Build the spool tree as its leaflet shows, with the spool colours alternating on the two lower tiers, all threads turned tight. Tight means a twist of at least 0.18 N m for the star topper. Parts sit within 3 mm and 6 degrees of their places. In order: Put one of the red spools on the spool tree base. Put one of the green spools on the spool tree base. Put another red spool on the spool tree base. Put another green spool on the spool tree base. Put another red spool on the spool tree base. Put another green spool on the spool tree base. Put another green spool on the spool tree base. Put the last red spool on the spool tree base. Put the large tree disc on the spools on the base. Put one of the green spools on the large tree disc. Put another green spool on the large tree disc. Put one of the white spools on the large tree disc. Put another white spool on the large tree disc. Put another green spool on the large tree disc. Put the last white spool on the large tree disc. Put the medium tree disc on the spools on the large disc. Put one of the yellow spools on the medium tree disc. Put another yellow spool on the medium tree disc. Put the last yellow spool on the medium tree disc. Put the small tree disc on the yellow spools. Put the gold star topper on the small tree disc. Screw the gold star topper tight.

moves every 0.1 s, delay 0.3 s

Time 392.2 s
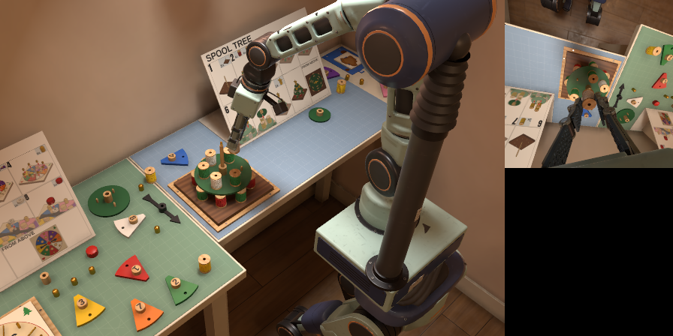C544 R492729518474596509467499406029e571614470

R500503500
R500502500
hold
hold
hold
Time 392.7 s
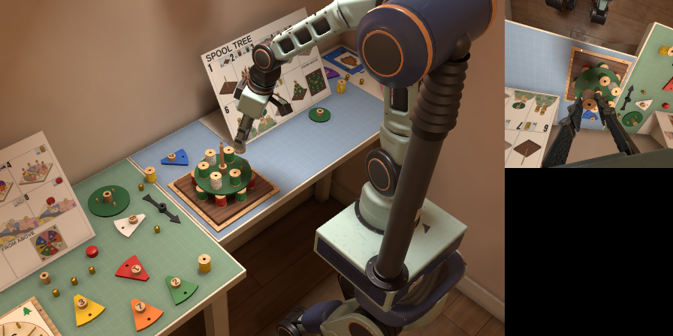C544 R494734522474596510467500406029e569615474

R499507499
R500515499
R501524499
R503529500
R502526500
R501518500
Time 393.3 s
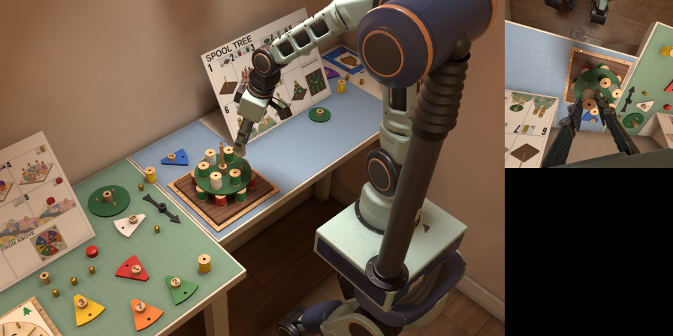C544 R494738521474596509467500406029e568615476

R501513499
R500511499
R500509500
R500507501
R500504500
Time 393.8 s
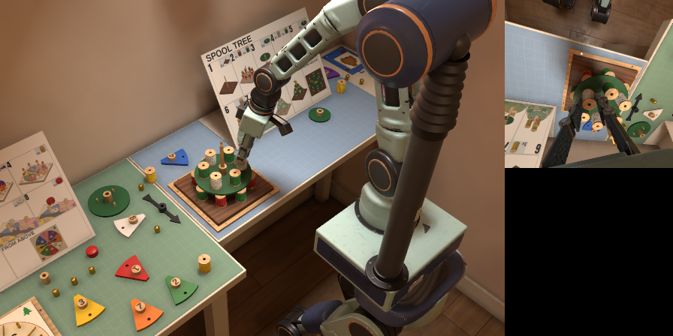C544 R495750521474596510467500406029e563617484

hold
hold
R500500500
hold
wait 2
R500501500500500500510
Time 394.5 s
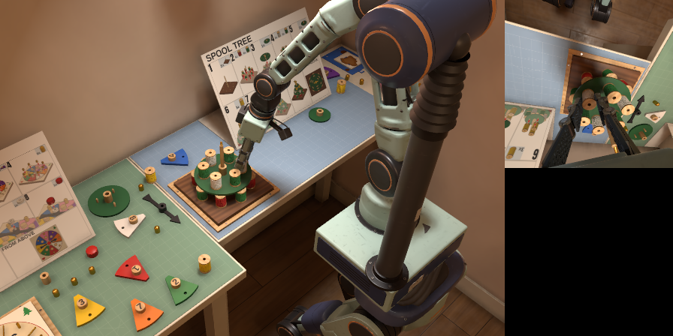C544 R494752521474596510467500406029e561618486

R500501500499500500508
hold
R500499500500500500500
R500492500
R500485501
R500482508
R498483516
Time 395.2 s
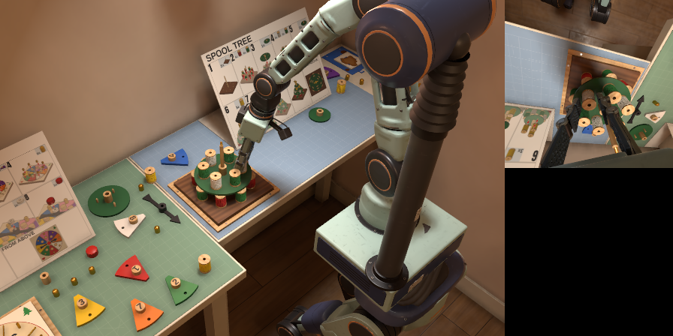C544 R494753521474596509467500406037e561618486

R492489532
R482494544500501500500
R466500542
R452504530
R444506513501501500500
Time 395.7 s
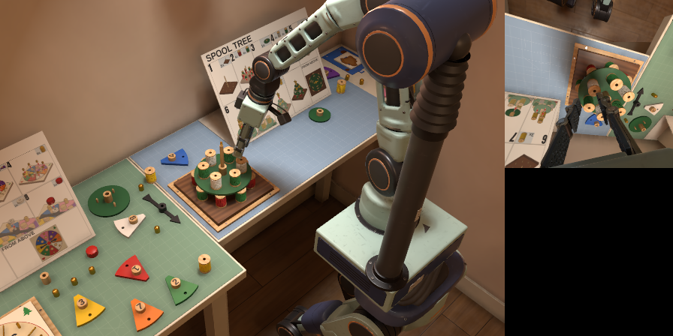C544 R493744529474596509467500406037e564618486

R440507500
R439507489501501501500
R440508482501501501500
R442507478501502501500
R443507474
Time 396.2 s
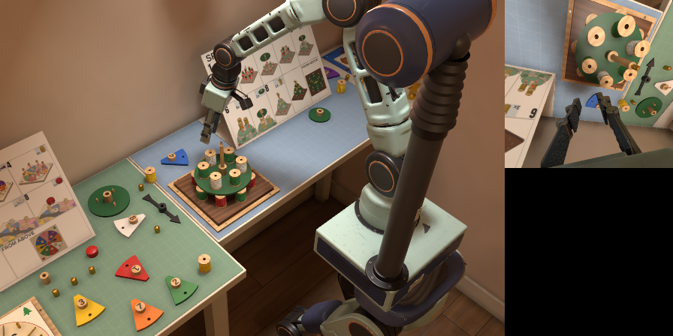C544 R468746542475596509465499406037e547628500

R445507472501501501500
R447507470
R447507468501501501500
R448508467
R450509466500501501500
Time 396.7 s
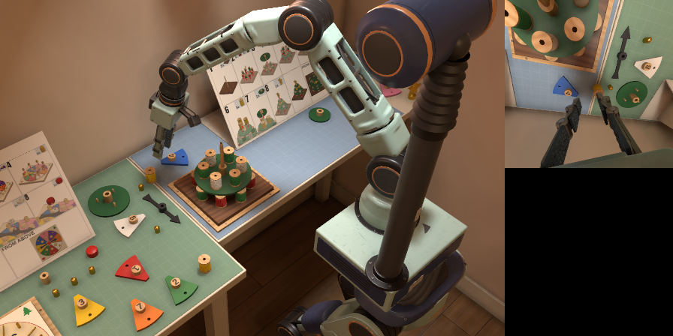C544 R437750530475596510463500407037e526639497

R454509467
R464510474
R475509482
R487507491
R496505497
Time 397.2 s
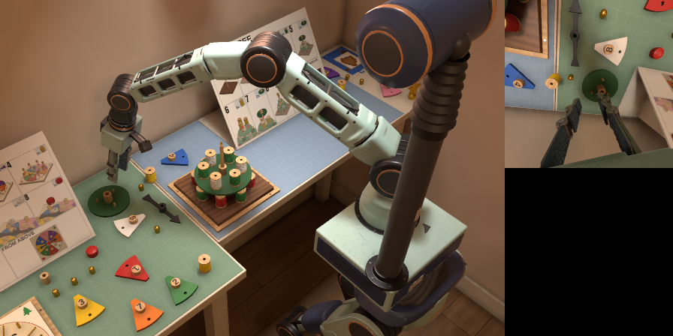C544 R409754511475596510461500408037e507656488

R500503500
R500501500
R500500500500500500500
R500500500
hold
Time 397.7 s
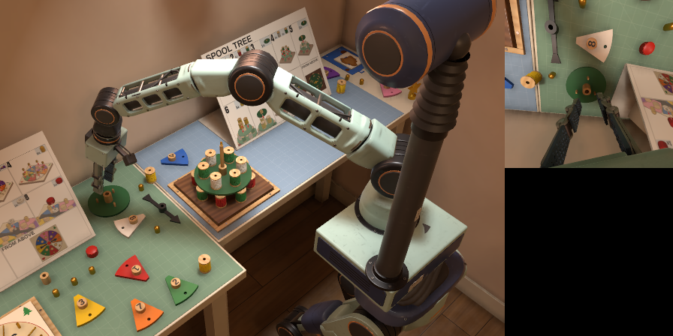C544 R402758506474596510461500408037e502662485

hold
R501506500
R502512500
R502518500
R502520501
R501517500
R500510500
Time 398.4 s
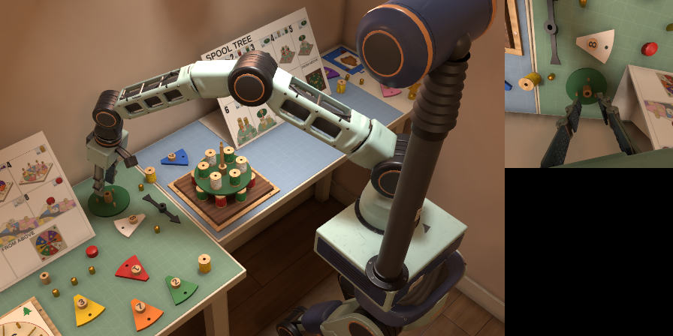C544 R403761506475596510461500408037e502663485

R500504500
hold
hold
hold
R500499500500500500477
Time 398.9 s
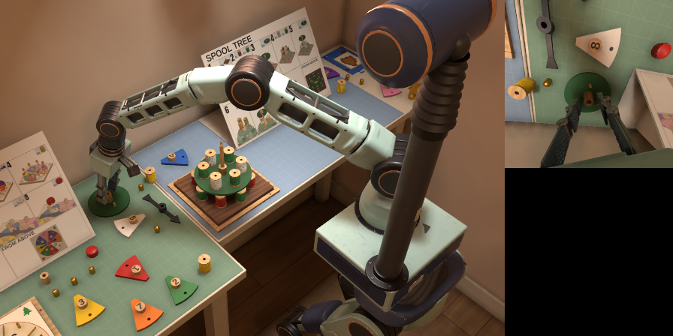C544 R403768506474596510461500408037e501666486

hold
hold
hold
hold
R500499500
R500492500500500500492
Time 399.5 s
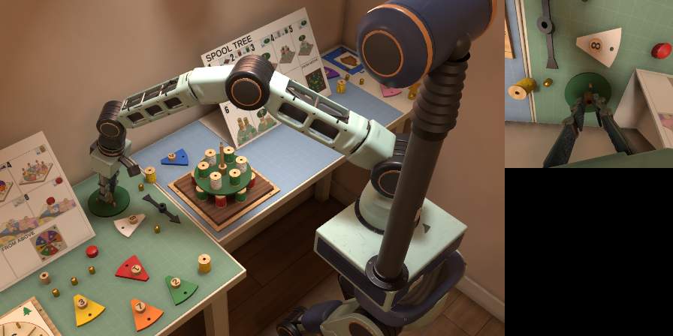C544 R403768506475596510461500408020e501666486

R501483500
R509472501
R520465503500501500500
R533459505
R543458506500501499500
R547459507
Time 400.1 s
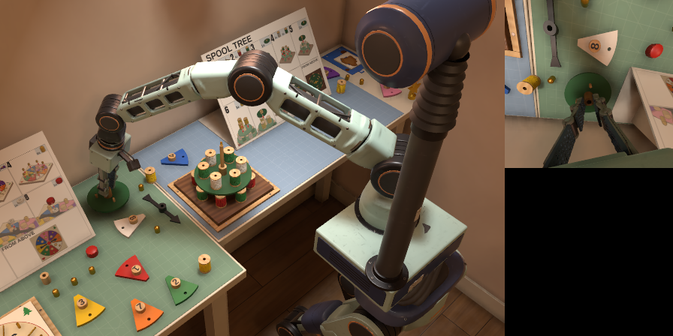C544 R405761506474596510461500408020e503661485

R550461507500501498500
R550464507
R551464507499501499500
R552465508499501499500
R552467508
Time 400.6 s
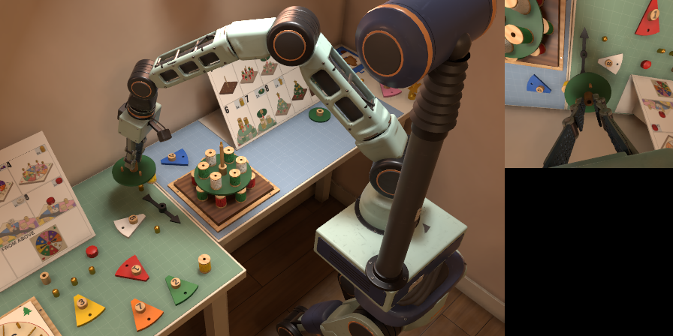C544 R427739510474596512460500409020e523636485

R549471506500501498500
R546477506
R533489505
R519499503
R508504502
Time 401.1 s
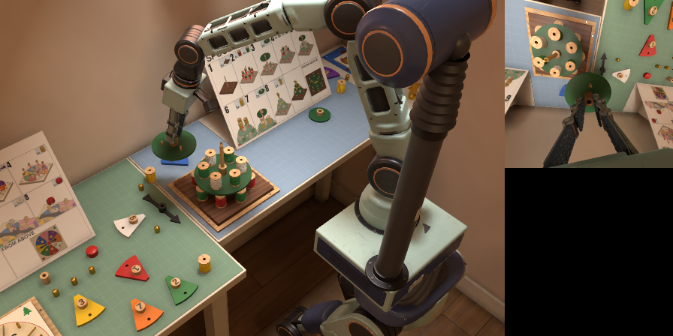C544 R455721514474596512458500409020e549620479

R502504501
R500502500
R499502500
R500501500
hold
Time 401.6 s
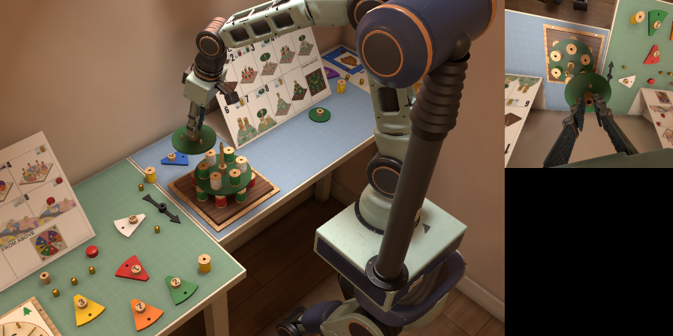C544 R465719516475596512458500409020e556617476

hold
R508500501
R517500503499500501500
R527500504
R533500505
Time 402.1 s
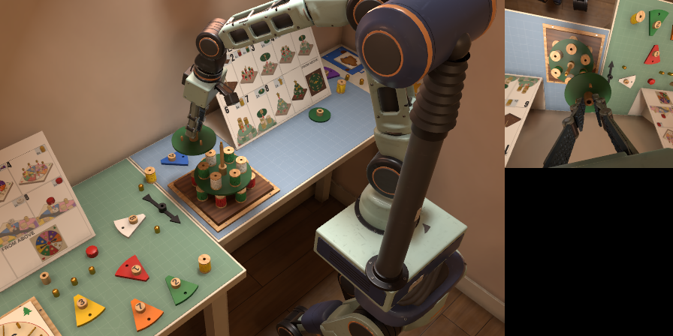C544 R465720516476596512458501409020e556617477

R528501503
R519502502
R512505502
R508507501
R504508501
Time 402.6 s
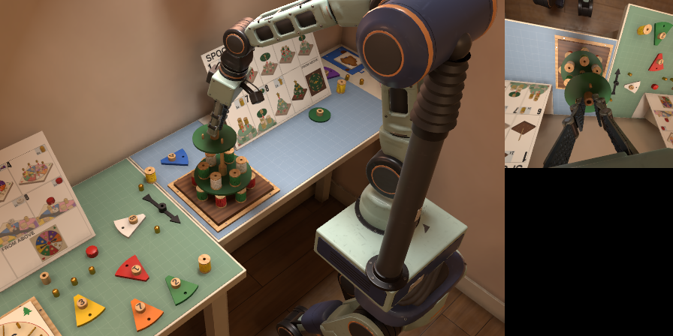C544 R479720518474596511458499409020e566615472

R501510500
R500511500
R500511500
R500511500
R500513500
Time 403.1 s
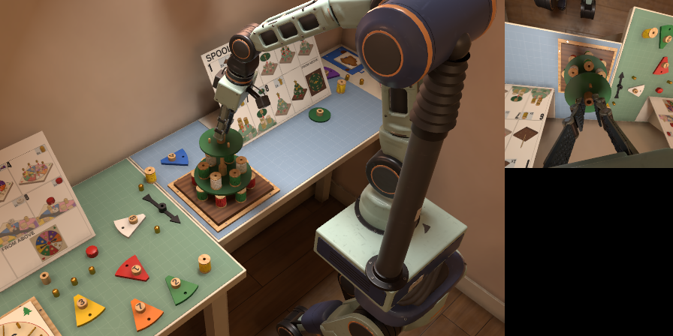C544 R482725518475596511458499409020e566615472

R500520499
R500526499
R500525499
R500521499
R500515499
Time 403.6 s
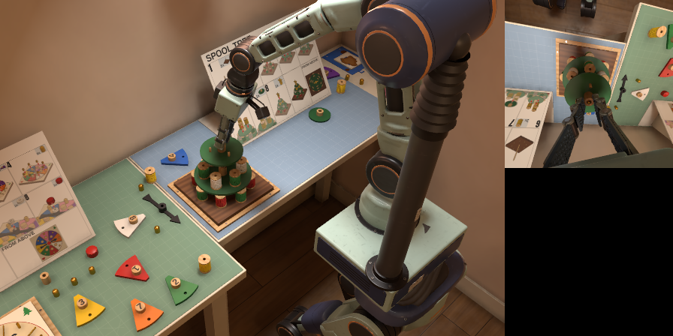C544 R482733518475596511458500409020e563616475

R500509500500500500500
R500504499
hold
R500501499
hold
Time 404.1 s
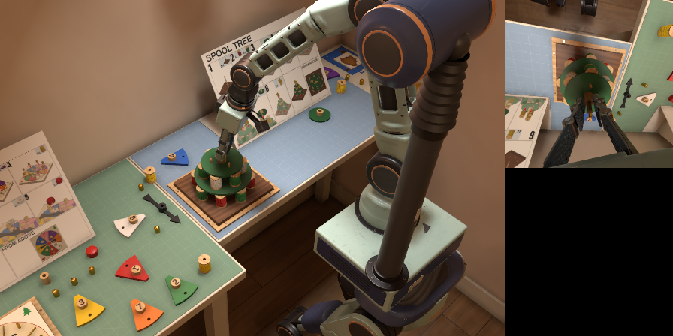C544 R482742518475596512458500409020e558617479

R500500500
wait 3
R500500500500500500518
R500501499
hold
R500499500500500500507
R500491501
R497482502500500500507
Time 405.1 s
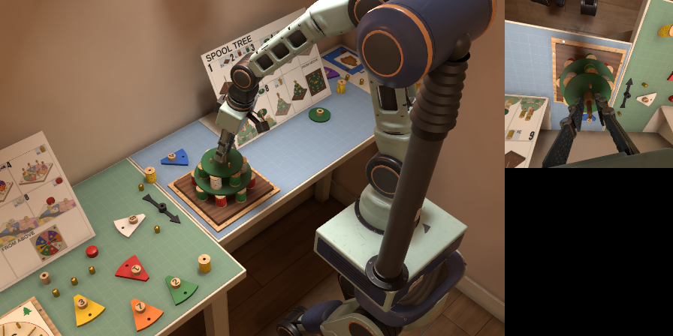C544 R482742518475596512458500409032e558617479

R486474507499500498500
R471471513498500497500
R456480518497499495500
R446492521497499493500
R441504521497499492500
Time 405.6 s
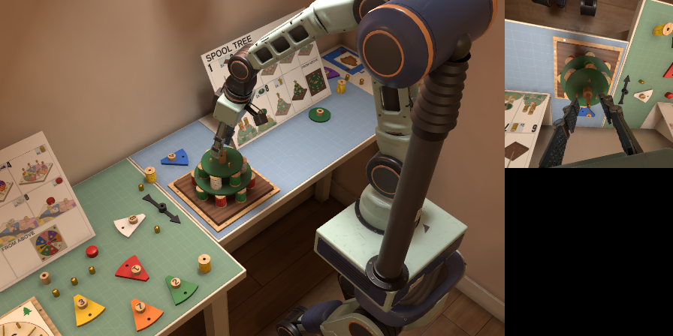C544 R479735519476596511458500409046e559617477

R440512519497499493500
R442520515497499493500
R445528511497499493500
R452538502498499494500
R461544494498499496500
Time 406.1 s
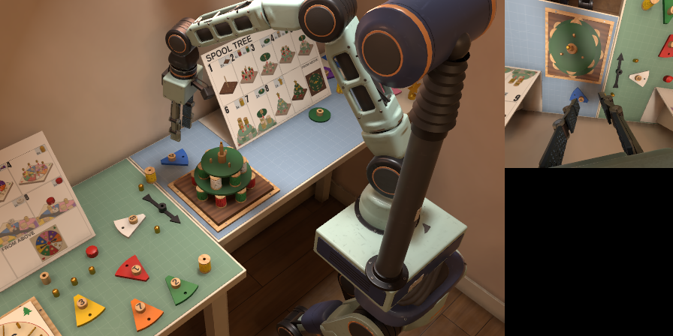C544 R451731530488599505459500409046e534631492

R477540489499500498500
R491533489500500499500
R499520492
R500510497
R500503500
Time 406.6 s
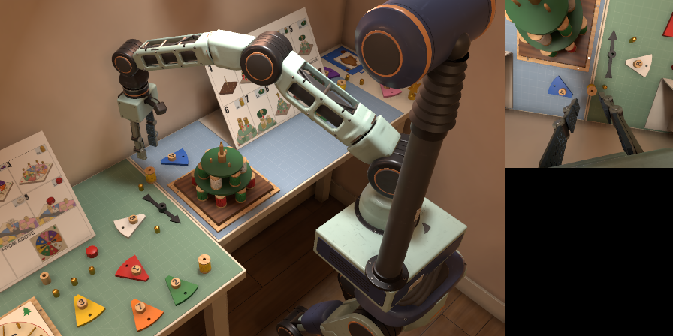C544 R429751529500600500460500408046e508661498

R500502500
hold
hold
R500507500
R500515500
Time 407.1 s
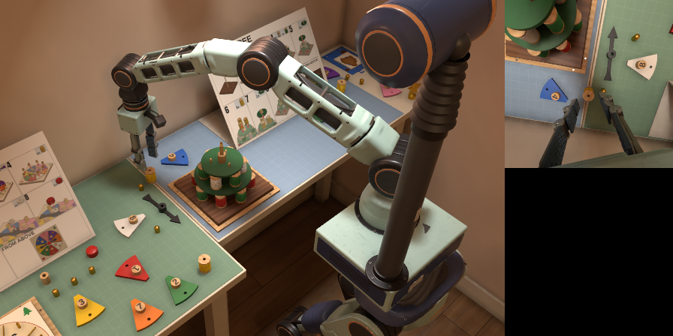C544 R428757527500600500460500408046e507662498

R501523501
R501526500
R501521500
R500513500
hold
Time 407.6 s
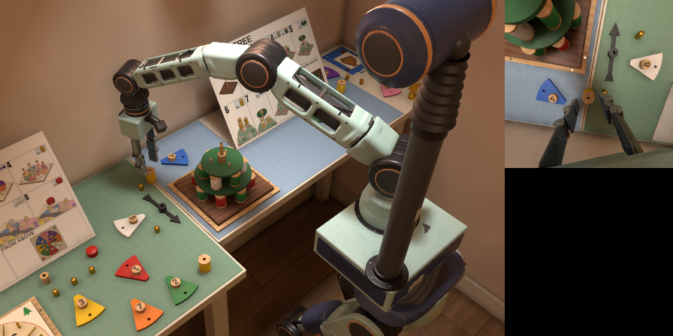C544 R428762528500600500460500408046e506664498

R500502500
hold
hold
R500500500500500500478
hold
hold
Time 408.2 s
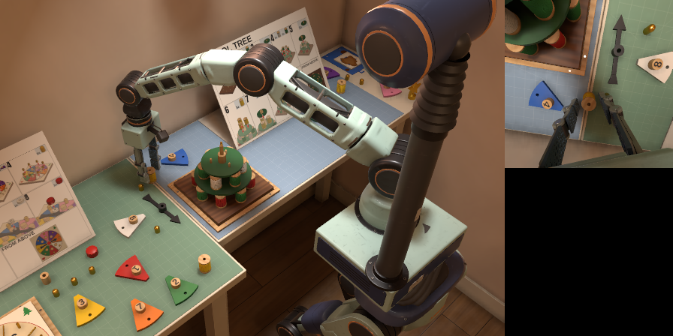C544 R429769528500600500460500408046e505667499

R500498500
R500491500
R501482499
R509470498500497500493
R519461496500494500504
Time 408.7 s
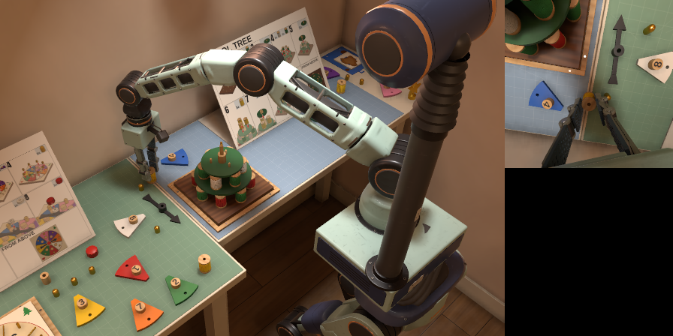C544 R429769528500600500460500408029e505667499

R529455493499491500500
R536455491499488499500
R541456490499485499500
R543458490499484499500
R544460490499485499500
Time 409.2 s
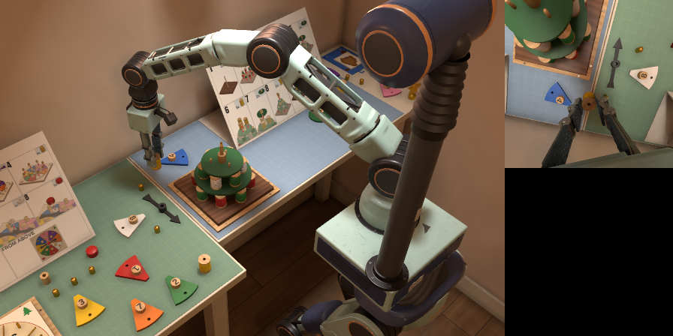C544 R436752526499600500468500405029e514652497

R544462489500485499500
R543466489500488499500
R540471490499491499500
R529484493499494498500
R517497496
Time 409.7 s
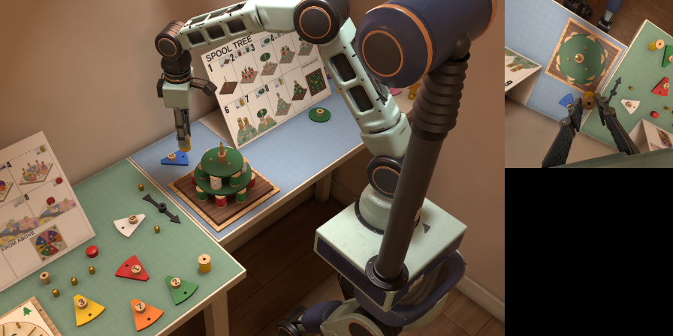C544 R459729520498600500496500400029e537629491

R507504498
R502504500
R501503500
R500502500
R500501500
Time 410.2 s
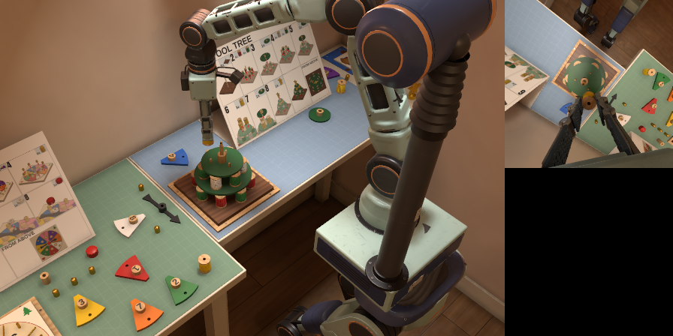C544 R473722517500600500505500400029e548622485

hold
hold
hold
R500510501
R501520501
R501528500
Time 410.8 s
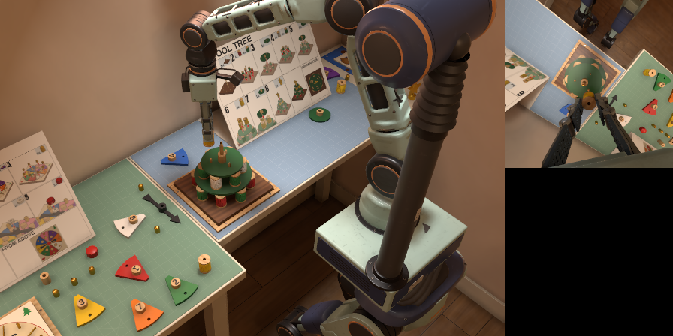C544 R473723517500600500505500400029e548622485

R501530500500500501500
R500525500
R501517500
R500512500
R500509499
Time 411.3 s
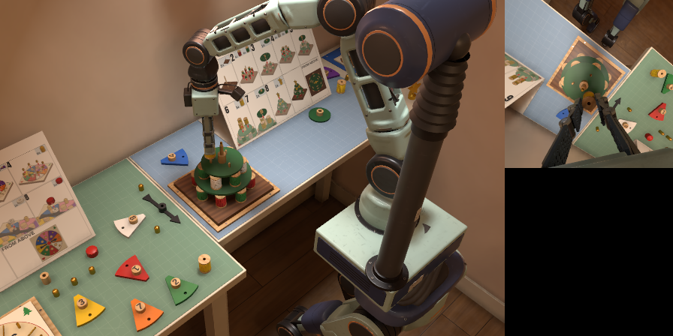C544 R473736517500600500505500400029e545624488

R500505499
R500502500
R500501500
hold
R500501500500500500517
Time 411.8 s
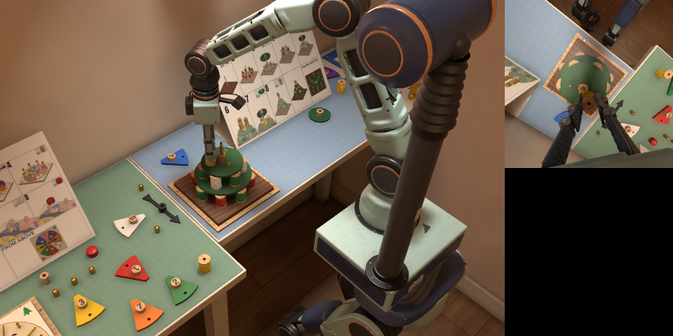C544 R473741517499600500505500400029e543625489

hold
hold
hold
R500498500
R500492500
R499484499
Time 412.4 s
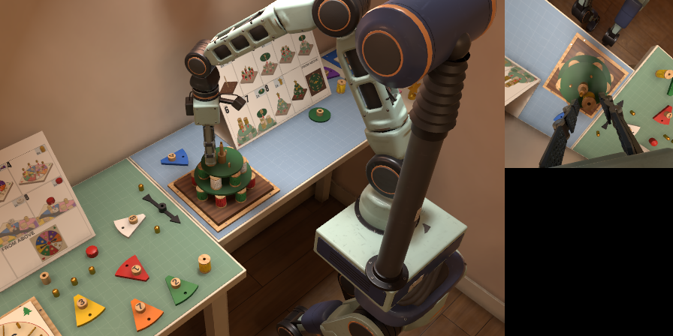C544 R473741517500600500505500400046e543625489

R497480493
R493482484
R488488467500501499500
R485495451500502499500
R486502442500503500500
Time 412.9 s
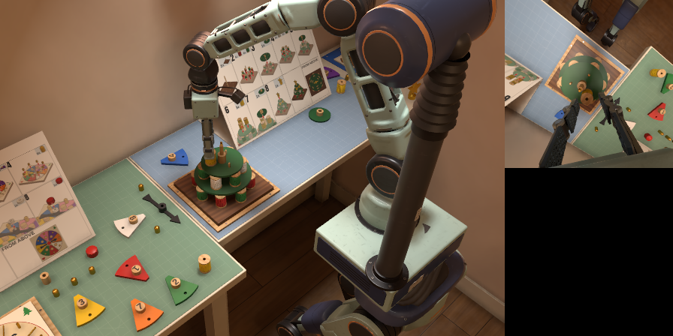C544 R472734515499600500505500400046e545624488

R490506441500503500500
R495510440500504500500
R499514441500504500500
R504518442499503500500
R507522445499503500500
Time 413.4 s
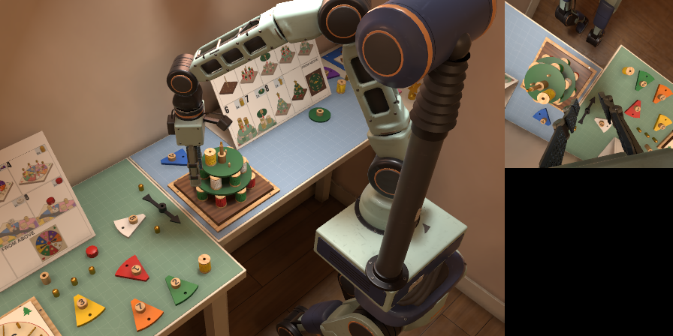C544 R466734487500600500500500400046e543623479

R510528450500503500500
R512532456500502500500
R509531472499501501500
R505526486
R502517496
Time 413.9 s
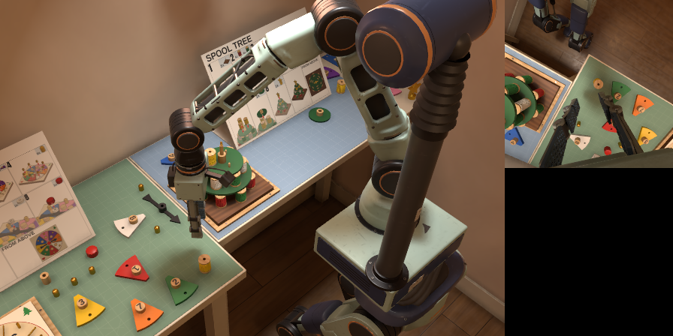C544 R469746457500600501494501400046e539623470

R501509499
hold
R500501500
hold
hold
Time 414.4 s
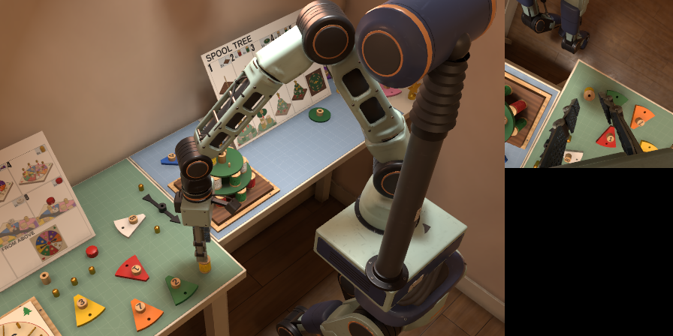C544 R472757451499600500493500400046e533626468

hold
R500507500
R500515500
R500522499500501499500
R499524499
R499520500
R500513500
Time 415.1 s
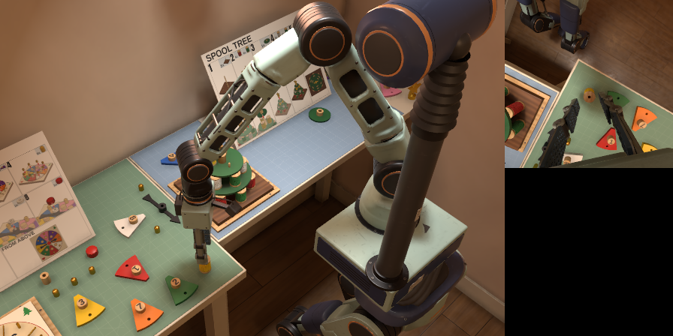C544 R471760451500600499493499400046e531627468

hold
R500502500
R500500500
hold
R500500500500499500478
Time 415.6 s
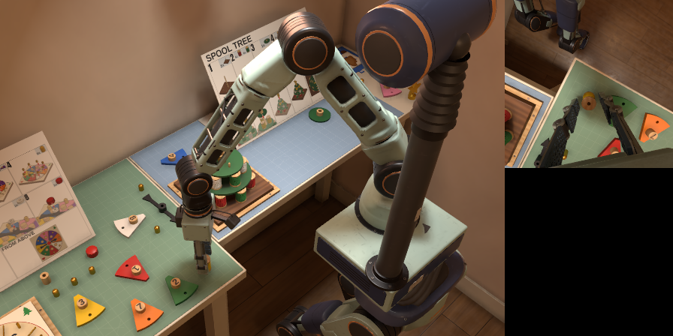C544 R471769451500600500492500400046e525632468

R500500500
R500500499
hold
R500498500
R499491500
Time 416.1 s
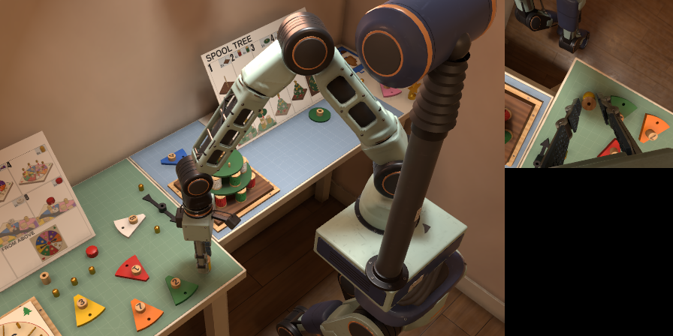C544 R471769451500600500493500400032e525632468

R500483502500501501493
R503473510500502500504
R505465521500504500500
R507461534500508500500
R510462542500511499500
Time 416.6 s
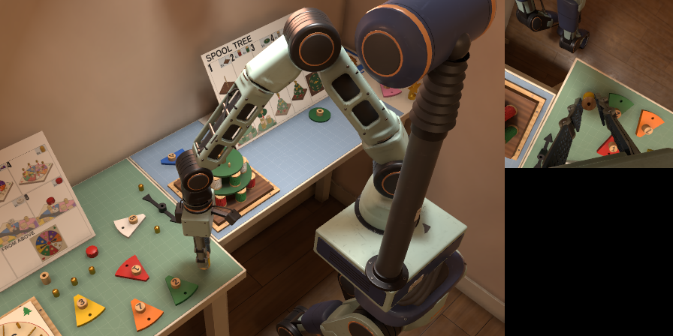C544 R471764451499600500492500400029e528630468

R511463548500514499500
R511465549500516499500
R511467549501516499500
R511468550501516499500
R511469550500515499500
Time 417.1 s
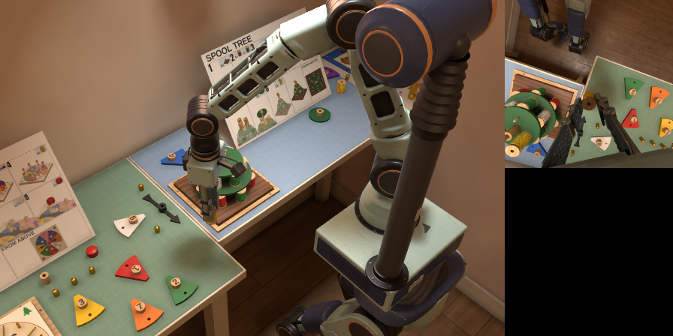C544 R476743473499600499473499404029e545621472

R511470552500515499500
R511474550501512500500
R510479546501509500500
R508489534
R504499521501502499500
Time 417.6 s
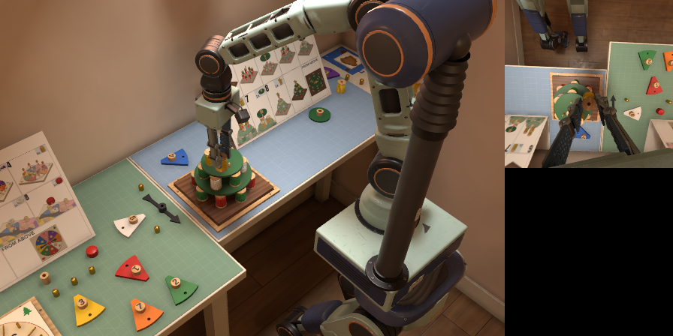C544 R482725500500600499447499415029e556617474

R502504509
R500505502500500500500
hold
R500502500
hold
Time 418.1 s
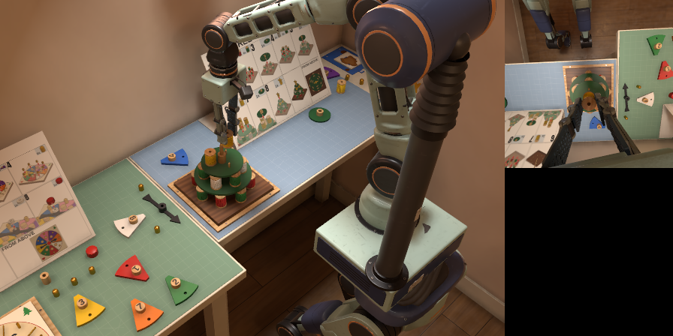C544 R485722514500600500441500419029e557617477

hold
hold
R500507499
R501515498
R501525498
R501529499
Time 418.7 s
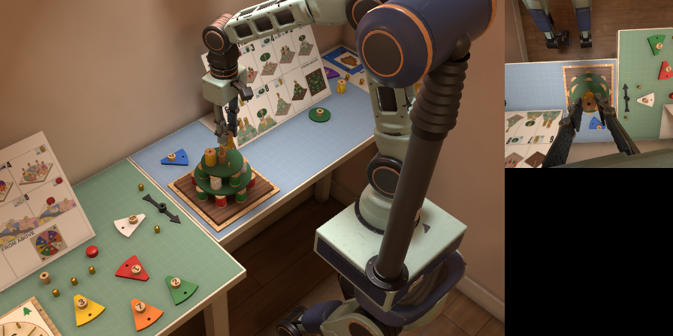C544 R485723514500600500442500419029e556617477

R501526500
R501518500
R501513500
R500511500
R500509500
